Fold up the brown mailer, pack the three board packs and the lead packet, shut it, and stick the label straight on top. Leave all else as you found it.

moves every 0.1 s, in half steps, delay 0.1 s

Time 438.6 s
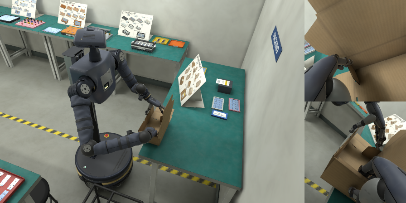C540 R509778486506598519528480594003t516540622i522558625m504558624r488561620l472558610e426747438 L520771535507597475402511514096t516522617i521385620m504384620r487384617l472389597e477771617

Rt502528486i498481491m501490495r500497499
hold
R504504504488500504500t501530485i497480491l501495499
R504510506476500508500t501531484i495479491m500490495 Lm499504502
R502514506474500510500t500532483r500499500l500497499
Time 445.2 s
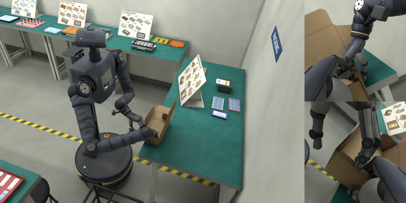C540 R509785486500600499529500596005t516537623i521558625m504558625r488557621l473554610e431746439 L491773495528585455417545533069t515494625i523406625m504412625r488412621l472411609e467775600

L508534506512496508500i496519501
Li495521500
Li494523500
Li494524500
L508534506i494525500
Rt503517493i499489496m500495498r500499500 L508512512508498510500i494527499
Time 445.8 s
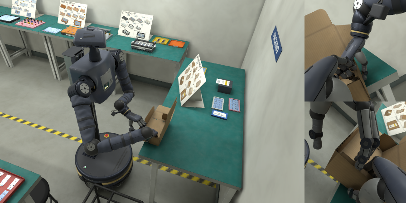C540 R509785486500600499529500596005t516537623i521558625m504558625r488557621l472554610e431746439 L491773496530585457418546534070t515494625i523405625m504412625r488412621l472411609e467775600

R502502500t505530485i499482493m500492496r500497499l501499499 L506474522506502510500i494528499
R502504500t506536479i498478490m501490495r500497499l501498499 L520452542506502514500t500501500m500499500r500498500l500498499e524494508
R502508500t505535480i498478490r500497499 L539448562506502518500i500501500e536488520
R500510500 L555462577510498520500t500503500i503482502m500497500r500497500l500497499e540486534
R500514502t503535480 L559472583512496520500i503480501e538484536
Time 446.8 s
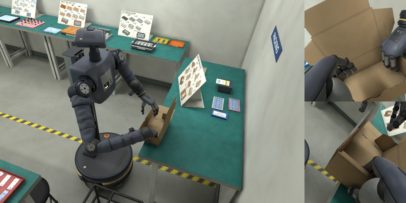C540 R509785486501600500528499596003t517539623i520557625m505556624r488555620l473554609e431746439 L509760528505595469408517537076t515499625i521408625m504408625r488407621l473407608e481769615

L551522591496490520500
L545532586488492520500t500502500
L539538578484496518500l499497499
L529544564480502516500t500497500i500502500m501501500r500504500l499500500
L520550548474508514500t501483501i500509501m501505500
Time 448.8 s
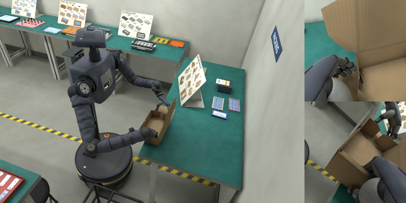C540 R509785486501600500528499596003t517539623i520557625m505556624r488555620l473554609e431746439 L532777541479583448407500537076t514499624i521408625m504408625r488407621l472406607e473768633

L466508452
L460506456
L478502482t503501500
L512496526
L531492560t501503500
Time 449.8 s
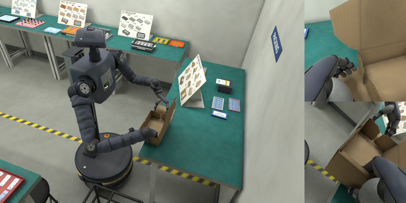C540 R509785486501600501528499596003t517539623i520557625m505556624r488555620l473554609e431746439 L530774553480583448407500536076t516498624i521407625m504408625r488407621l472406607e469764646

L504502504
hold
hold
hold
hold
L506504498
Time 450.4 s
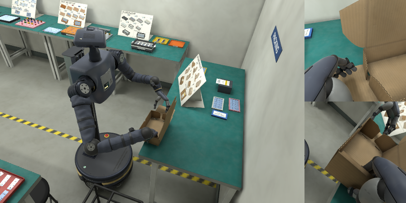C540 R509785486501600500528499596003t517539623i520557625m505556624r488555620l473554609e431746439 L530774554480583448407500536076t515498624i521408626m504408625r488407621l472406607e469764646

hold
hold
hold
L488502524488492504500t500501501i500499500m500499500r500499500l500499500
L472502548474486508500t500502501i500498500m500498500r500498500l500498499
L463502560470484510500
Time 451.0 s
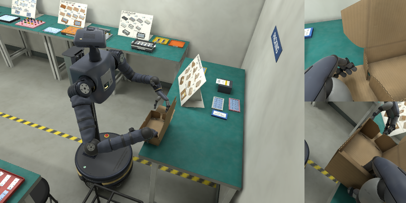C540 R509785486501600501528499596003t517539623i520557625m505556624r488555620l473554609e431746439 L529774558481579442405501533077t515499624i521407626m504407625r488407622l472405607e461763651

L465502556470484510500t500501500
L467506550470486510500i500499500
L470510544468488510500
L472510540468488508500e414480517
L474512538468488506500t500501500m500499500r500499500
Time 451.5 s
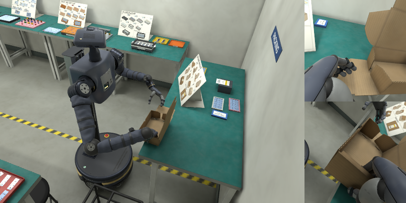C540 R509785486501600501528499596003t517539623i520557625m505556624r488555620l473554609e431746439 L520773570484559421402501521080t515501625i521406626m504406625r488405621l472404606e440758660

L474514538466488506500
L474514538466488506500
L474514536468488506500
L474516534468488506500
L482532528474490504500
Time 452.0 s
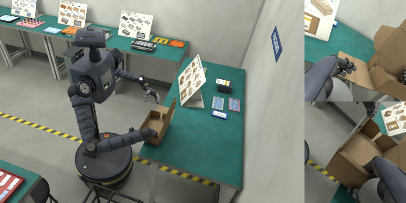C540 R509785486501600500528499596003t517539623i520557625m505556624r488555620l473554609e431746439 L512775580492532405400501509081t515502625i521406626m504405625r488405622l472404606e418755658

L492552520482494502500t500498500i500501500m500502500r500501500l500501501
L504576512490498502500t500494501i500503500
L516590504t500498500i500502500m500502500r500502500l500502501
L542566482t500494500i500502500m500502500r500502500
L564532465t500485500i500507501m500505500
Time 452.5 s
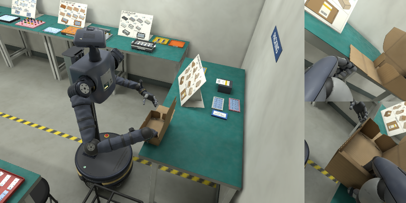C540 R509785486501600500528499596003t517539623i520557625m505556624r488555620l473554609e431746440 L511793585497517401400500503076t515498625i521408626m504407625r488406621l472406607e415765641

L550510473t500499500i500501500m500501500
Lt500506499i500498499m500499500
Li500496499
L502502500
L504496498t500501500i500501500m500501500r500501500l500501500
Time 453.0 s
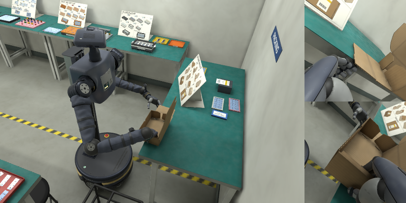C540 R509785486501600500528499596003t517539623i520557625m505556624r488555620l473554609e431746440 L519794580497517402400500503074t515498624i521408625m504408625r488407621l472406607e421768640

L506466498500506500500i500501500m500501500
L508432496500512500500t500498500r500502500l500501501e519478550
L508418490502516500500t500494500i500503500m500501500r500502500e529472562
L508416482504516500500t500488500i500506500m500501500r500503500l500502501e537474558
L508420470506518498500t500483500i500509501m500504500e549474557
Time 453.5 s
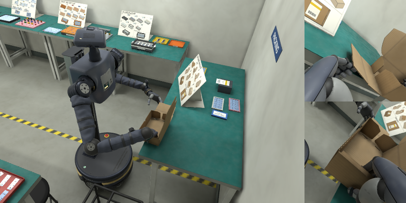C540 R509785486501600500528499596003t517539623i520557625m505556624r488555620l473553609e431746439 L519780579488518402401500512068t515494624i521411625m504410625r488409621l473408608e427763652

L506424458510520498500t500501500i500501500m500501500r500502500l500502501e563472555
L505430448514520496500t500508500i500497500e575468551
L499436438518520494500t500509500i501495500m500499500e586466545
L495446434522520492500i501497500
L495454434524522492500m500501500
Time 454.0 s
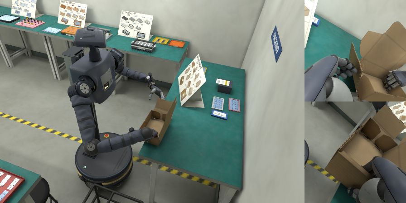C540 R509785486501600501528499596003t517539623i520557625m505556624r488555620l473553609e431746439 L519762568473529408404500528065t515493625i520413626m504412625r488411621l473410609e443756663

L495468438526522490500
L495480444528520486500
L495486450528520486500
L496490456528520484500
L500496464526522482500
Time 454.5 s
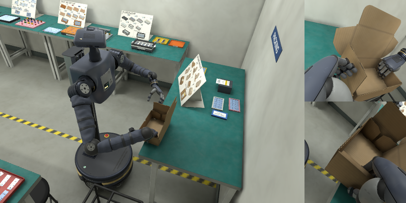C540 R509785486501600500528499596003t517539623i520557625m505556624r488555620l473553609e431746439 L516755552460557428413500549066t515493625i521412625m504413625r488412621l473410609e472750661

L504500470526524482500
L506504474524524482500
L504504476524524482500
L504506478522524480500
L506506478520526480500
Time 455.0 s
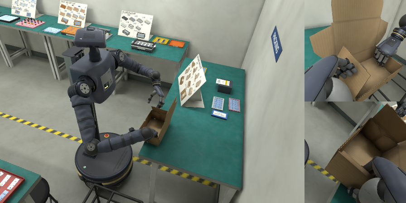C540 R509785486501600500528500596003t517539623i520557625m505556624r488555620l473553609e431746439 L516755546458576451424501565065t515493625i521413625m504413625r488412621l473410609e485749654

L508508480518526480500
L510510484516528480500
L510512486514528480500i501498499
L510512486514528480500
L510512486514528478500
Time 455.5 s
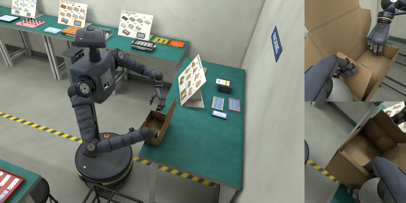C540 R509785486501600500528499596003t517539623i520557625m505556624r488555620l473553609e431746439 L518758543466591476445502584065t515493625i522414625m504413625r488412621l473410609e498746643

L512510488510528476500i499497500
L512512492504528476500
L512512494500528476500
L512512494498528474500i499498501
L512514496500528474500
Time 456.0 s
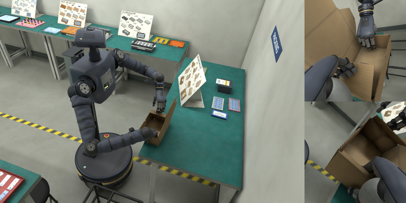C540 R509785486501600500528499596003t517539623i520557625m505556624r488555620l473553609e431746439 L521761541484598488471507595065t515493625i521413625m504413625r488412621l473410609e501744641

L512514496500528474500
L512512496498526476500
L508510496498516486500
hold
hold
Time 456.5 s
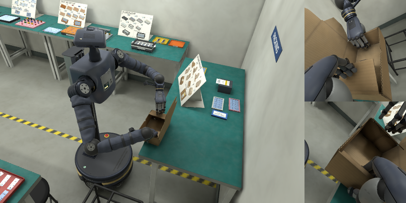C540 R509785486501600500528499596003t517539623i520557625m505556624r488555620l473553609e431746439 L523763540501599489493511599066t515493625i521411626m504413625r488412621l473410609e501744641

Li500501500
L504504498500500502500
L510508500488508502500
L514516498474516502500t500501500m500499500
L516518500468518502500i500500499
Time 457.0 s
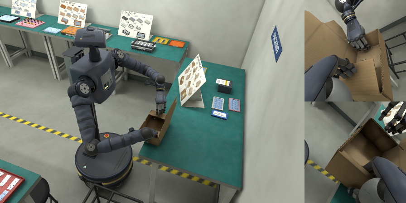C540 R509785486501600500528499596003t517539623i520557625m505556624r488555620l473553609e431746440 L524764540499598479499521598066t515493625i521412626m504413625r488412621l473410609e498745643

L518518498468518500500i500499500m500501500r500501500l500501500
L518520496468520502500t500496500i500501500m500502500
L516524492470522504500t500491500i500504501m500503500r500504500l500503500
L514526488476526504500t500489500i500505500m500503500
L512524486484528502500t500493500i500504500m500503500r500504500l500503500
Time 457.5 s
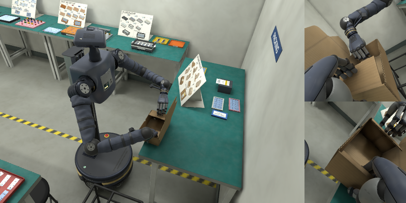C540 R509785486501600500528499596003t517539623i520557625m505556624r488555620l473553609e431746439 L527769538490588454517547586056t515486625i521415626m504415625r488415621l473413609e493751642

L510520484500528500500t500492499i500506500m500505500
L508518484516526494500t500502500i500503500r500504500l500504500
L506518486528518490500t500499500i500500499m500500501r500505500l500505500
L504518490534508488500t499494499i500501499m500499500
L502518494536502486500i500501500
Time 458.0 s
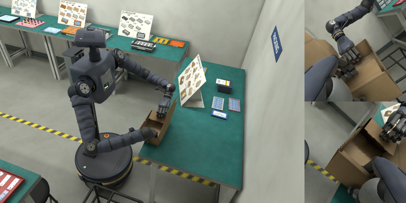C540 R509785486501600500528499596003t517539623i520557625m505556624r488555620l473553609e431746439 L528773536487593466535536586051t516485625i521419625m504419625r488420621l473419609e500750634

L502516498534500486500t500493499i500503500m500502499r500503500l500502500
L504516500528500488500i500503500m500504500l500503500
L506516502522500492500i500504500m500504500r500503500
L506516504518500494500t500497500m500504500l500502500
L506514504514500494500t500496500i500503500r500502500l500502500
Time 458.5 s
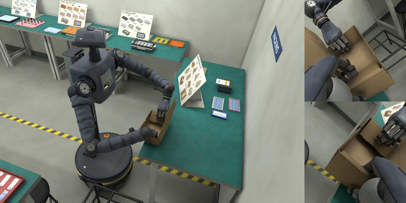C540 R509785486501600500528499596003t517539623i520557625m505556624r488555620l473553609e431746440 L529777537497600493538507592040t516477624i521423625m504422625r488425621l473423609e507744630

L504510502508500496500t500496500i500503500m500502500r500503500l500503500
L504506500t500496500i500503500m500502500
Li500503500m500502500r500501500l500503500
Lt500497499i500503500m500502500
Li500504500m500503500r500501500l500502500
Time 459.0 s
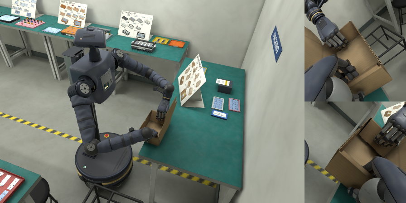C540 R509785486501600500528499596003t517539623i520557625m505556624r488555620l473553609e431746439 L529778538499600497538503593033t516473624i521425625m504424625r488426622l473427609e507744629

R504502498500500500500
Lt500497500
Ll499501500
L500500500t500495500i500503500r500501500
Rt503535480m500490495r500497499l500499500 Lt500494499i500504500m500502500l500502500
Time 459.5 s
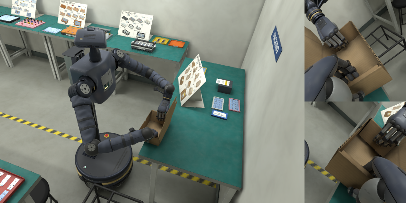C540 R509785486501600501528499596003t517539623i520557625m505556624r488555621l473553609e431746439 L529778538499600497538503593031t516472624i521427625m504426625r488427622l472428609e507744629

R500506500t502531484i500480491m500491496r500498499 Lt500493498i500506499m500503499
R498516500498502500500t501524489i500484494m500493497 Lt500492498i500506499m500504500r500501500l500502500
R496522500t501520492i501487495m500495498r500499500 L498502500502502498500t500491498
R496524500498502502500t501517494i501489496m500496498 Lr500501500
Rt500515495i500491497m500497499r500500501l500500499 Li500505499m500503499l500501500
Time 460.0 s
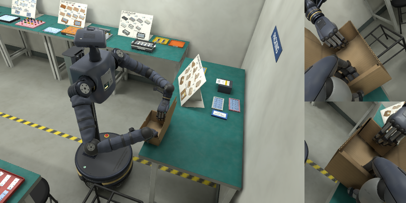C540 R509785486502600500529499596003t517538623i521557625m505556625r488555621l473553609e431746439 L529778538500600498538502592027t516470623i521429625m504428625r488429621l472430609e507743629

Rt500513495i499492497 Lt501492498i500506499r500501500l500502500
Rt499512496i499493498m500498499r500499500
Rl500501501 Lt501491498r500501500
Rt500511496i500494498
L502500498498500502500t502485496i499507499m500503500r500502500
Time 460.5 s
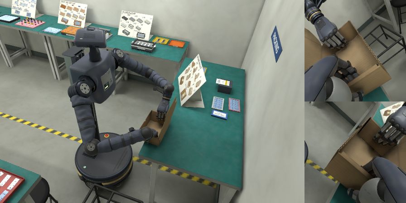C540 R509785486501600500529499596004t516537624i521556625m504556624r488555621l472554609e431746440 L529778538500600498538502592025t516470624i521431625m504430625r488430621l472432609e507743629

Rt500511497l500499500 L504502500494502504500t502480494i499510498m500504499
Ri500495499m500499500 L506502502490504504500t502479493i499511497m500505499r500503499l500501500
Rt500510497 L506500502488506504500t502479493i500511497m500505499l500502500
L506500502488506506500t502480493i500511497m500505499r500502500l500502500
L506500502490504506500t502480492i500512496m500506498l500502500
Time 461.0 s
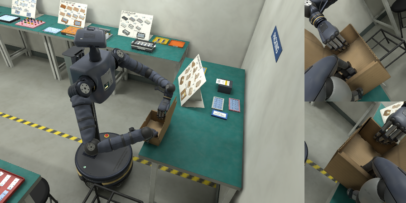C540 R509785486501600500530499596005t517536624i521556625m504556625r488555621l473554609e431747440 L530778539496599489542512590016t516465623i521433625m504433625r488434621l472434609e506745631

L504498502490502506500t502479492i500514496m500507498r500501500
L504498502490502506500t502479492i500515496r500503499l500501500
L504498500490502506500t502478491i499516495m501507498
L504500500t502477490i499518494m501509497l500502500
hold
